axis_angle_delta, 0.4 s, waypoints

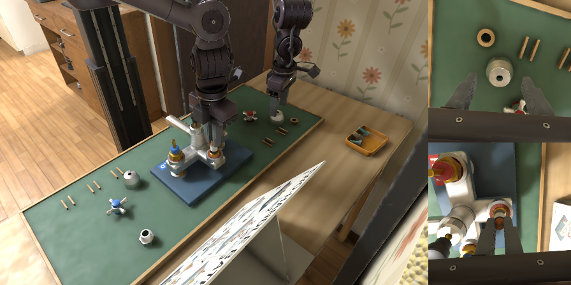R 520 10 135, 0 0 -100, 99 11 0, 11. L 471 312 71, 0 0 -100, 28 -96 0, 62. Base. Camera 934 -298 580, -60 45 -66, 62 78 -4

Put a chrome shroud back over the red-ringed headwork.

right position: 0.0 0.0 -1.5; gripper: 0.0
left position: 0.0 0.0 -1.7
base: 0.0 0.0 0.0
